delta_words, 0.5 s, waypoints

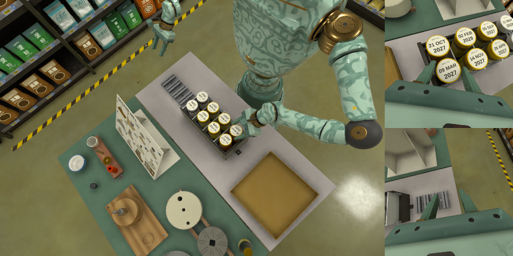R -302 957 741, -49 77 -42, -65 0 76, 50. L 57 1018 327, -63 78 -7, -11 0 99, 61. Base. Camera 1173, -13 94 32, 99 13 0

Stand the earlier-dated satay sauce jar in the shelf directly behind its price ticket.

R near 1 tipaway 0 L right 4 up 80 near 16 tipaway 0 B500500500
